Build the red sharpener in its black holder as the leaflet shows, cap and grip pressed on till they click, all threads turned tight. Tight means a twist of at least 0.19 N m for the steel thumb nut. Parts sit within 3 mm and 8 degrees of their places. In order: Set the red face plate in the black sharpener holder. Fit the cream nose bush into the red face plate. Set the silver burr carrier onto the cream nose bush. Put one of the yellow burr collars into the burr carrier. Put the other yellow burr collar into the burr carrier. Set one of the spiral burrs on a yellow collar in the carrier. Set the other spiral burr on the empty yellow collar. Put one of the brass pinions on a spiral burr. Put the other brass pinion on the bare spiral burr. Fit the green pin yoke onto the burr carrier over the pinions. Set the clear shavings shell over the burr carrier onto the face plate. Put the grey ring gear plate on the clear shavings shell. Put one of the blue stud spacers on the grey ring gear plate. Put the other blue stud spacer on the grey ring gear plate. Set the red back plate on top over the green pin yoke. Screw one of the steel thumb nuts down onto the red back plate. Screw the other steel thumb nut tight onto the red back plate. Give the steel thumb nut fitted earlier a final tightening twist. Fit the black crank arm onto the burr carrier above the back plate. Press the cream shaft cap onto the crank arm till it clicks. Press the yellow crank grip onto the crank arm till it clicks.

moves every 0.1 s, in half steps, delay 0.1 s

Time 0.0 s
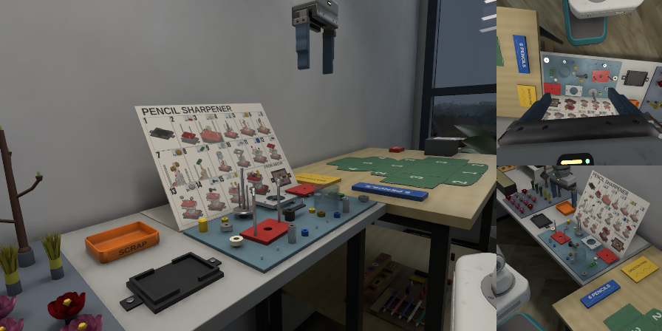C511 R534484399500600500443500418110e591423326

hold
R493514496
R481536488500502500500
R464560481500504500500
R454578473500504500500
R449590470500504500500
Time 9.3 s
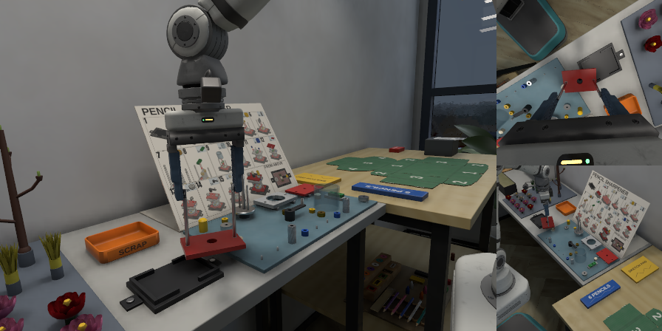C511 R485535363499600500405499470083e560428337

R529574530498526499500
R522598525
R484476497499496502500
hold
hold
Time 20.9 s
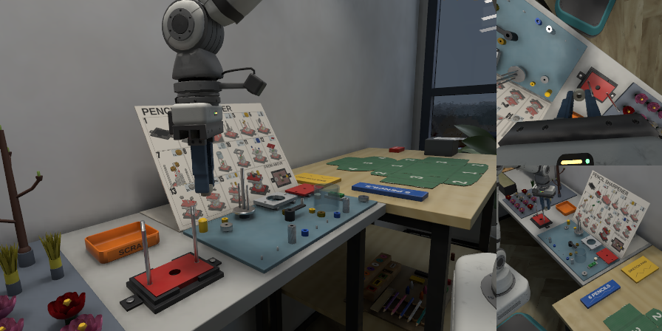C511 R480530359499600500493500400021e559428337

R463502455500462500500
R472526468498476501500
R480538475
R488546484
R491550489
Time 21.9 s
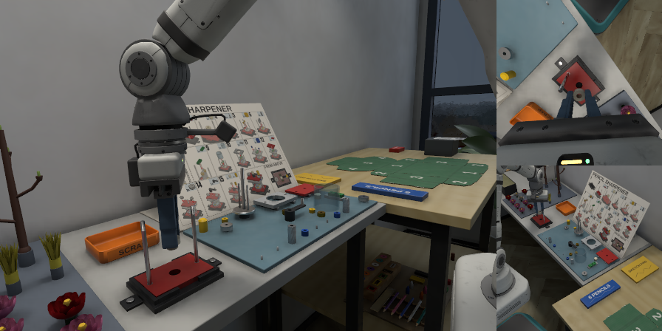C511 R470548348499600499515499401021e545434335

R500536500502500501500
R500520500
R500506500
hold
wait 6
R501504498
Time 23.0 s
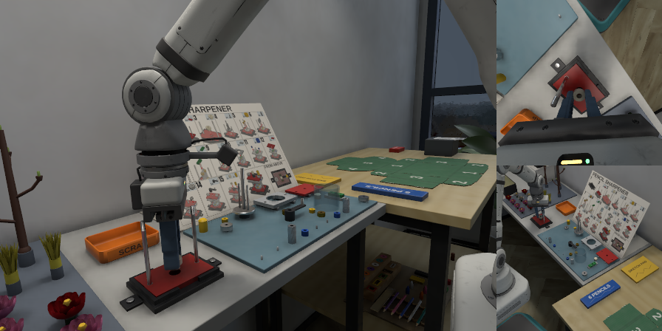C511 R470554348498600500515500401021e541437335

R501510498
R500510500
R500508500
R502506501
R500506500
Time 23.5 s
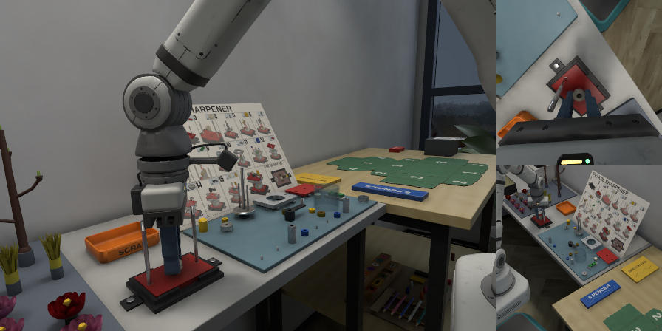C511 R470557348498600500515500401021e540437336

R500506500
R500506500
hold
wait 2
R500500500498500499511
hold
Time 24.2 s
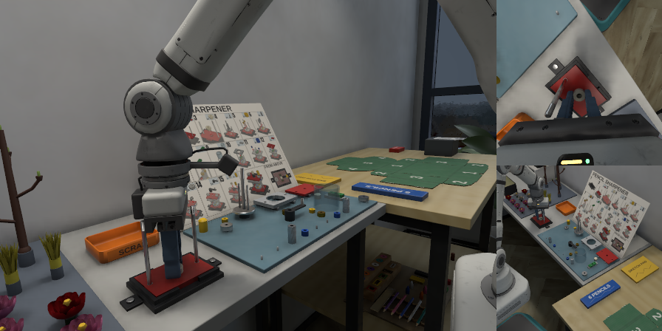C511 R470558348498600500515500401021e539438336

hold
hold
hold
hold
R500474500
R501448502
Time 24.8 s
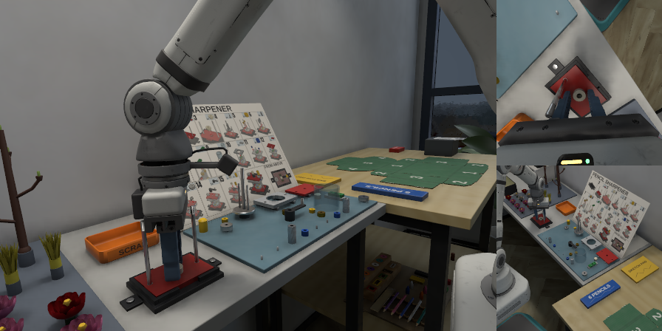C511 R470558348499600499515499401032e539438336

R504424507
R506412514
R512406529
R520412546501500498489
R526430564501502498500
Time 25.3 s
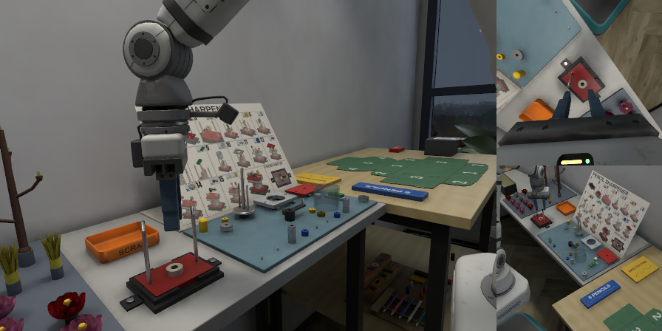C511 R471538351498600499515499401032e550432335

R530450580
R535472590500504500500
R536490595502504501500
R538502595502504499500
R539506598501504498500
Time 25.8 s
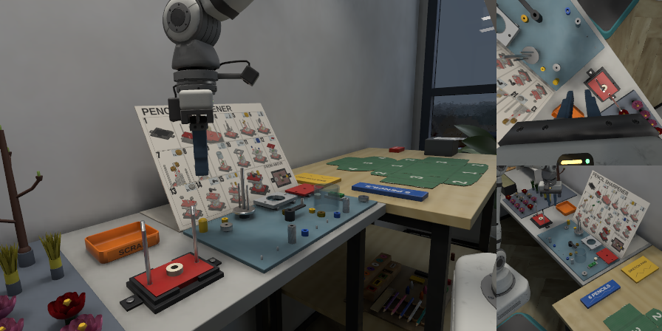C511 R480526372499600499513500401021e558429340

R539508598500504500500
R538506595
R534506586502502501500
R531506576502502499500
R522504557
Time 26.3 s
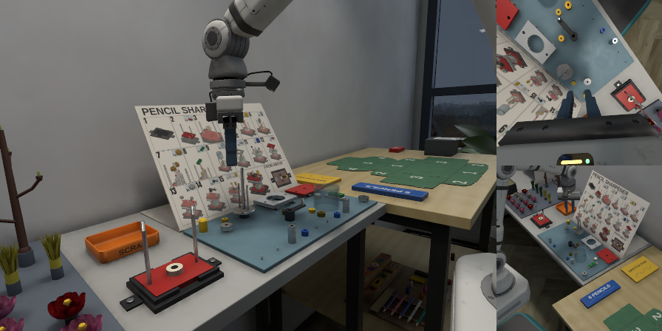C511 R491528397499600499510500401021e560430349

R514502538500502500500
R507500519
hold
hold
hold
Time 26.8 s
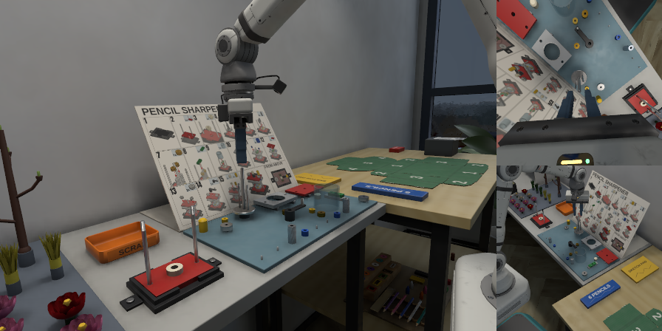C511 R494529407499600500509500400021e559432353

hold
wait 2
R500514500
R500530500
R500540500
R500540500
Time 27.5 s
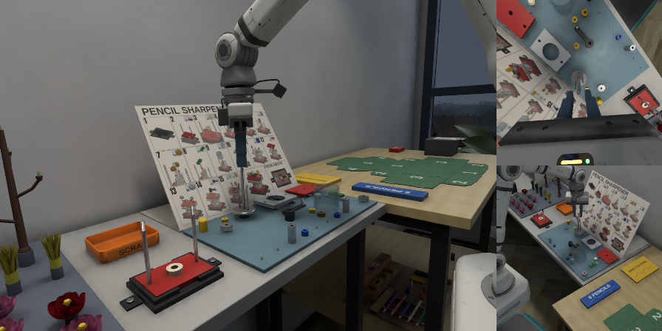C511 R494532406499600500509500400021e558432354

R500532500
R500522500
R501510498
R502504499
hold
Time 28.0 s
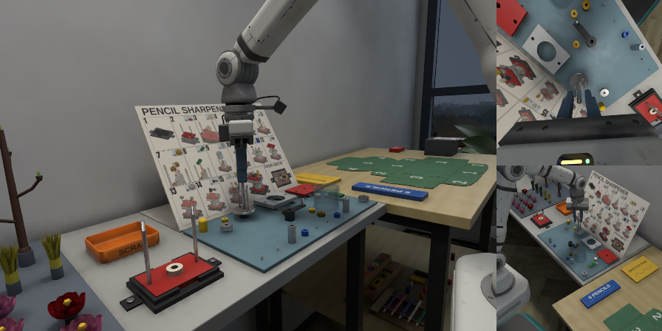C511 R494539406499600500509500400021e556434356

R500498500500500500479
R500498500
hold
hold
hold
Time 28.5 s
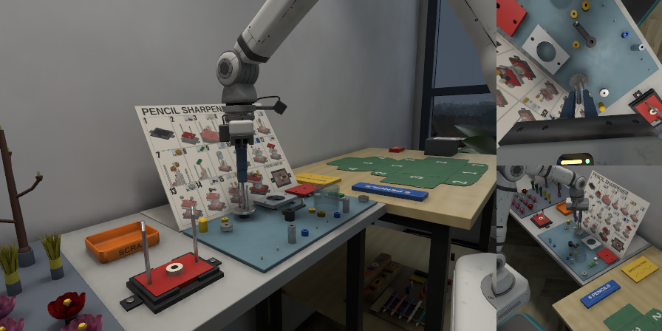C511 R494539406499600500509500400009e556434356

R500500500
hold
hold
R500480500
R499460498
R495434488
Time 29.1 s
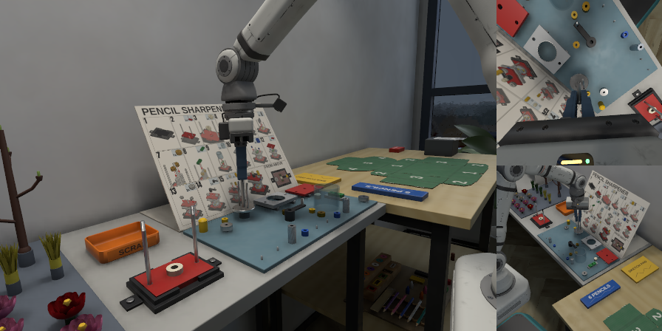C511 R494537406499600500509500400007e557433355

R491420476
R483420453
R475430432
R467448417
R465462410
